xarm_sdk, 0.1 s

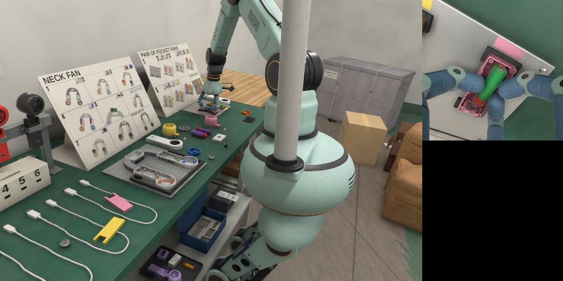R 405 -336 821, 2 -1 -100, -6 100 -1, 14, tips 0 -18 132, 10 9 129, -9 10 129. Base. Camera -218 847 1315, 41 -80 -44, -87 -49 8
arm.set_servo_cartesian([405.3, -336.4, 821.3, -179.6, 1.1, -176.7])
arm.set_gripper_position(85)
arm.move_thumb(0.0, -18.1, 132.1)
arm.move_index(10.1, 9.5, 128.9)
arm.move_middle(-9.3, 9.5, 129.4)
base.move(0.0, 0.0, 0.0)

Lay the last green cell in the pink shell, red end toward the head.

arm.set_servo_cartesian([405.3, -336.3, 820.9, -179.7, 1.1, -176.7])
arm.set_gripper_position(111)
arm.move_thumb(0.0, -19.9, 132.2)
arm.move_index(12.2, 10.7, 129.1)
arm.move_middle(-11.4, 10.7, 129.6)
base.move(-0.2, -0.1, 0.0)
